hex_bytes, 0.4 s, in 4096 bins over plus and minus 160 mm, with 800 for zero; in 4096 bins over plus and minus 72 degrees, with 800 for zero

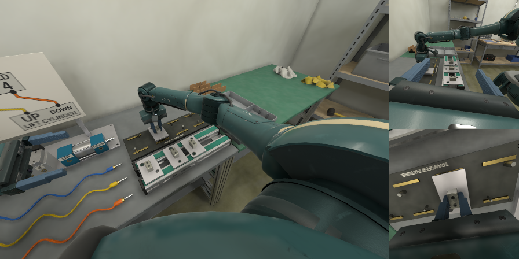R -189 476 506, -1 100 1, -83 0 -56, 21. L -337 278 210, 88 7 47, 46 14 -88, 110. Base. Camera 1393, 0 69 73, 100 0 0

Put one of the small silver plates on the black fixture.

7FF7F8874800800800E2B800800800800800800000800800800
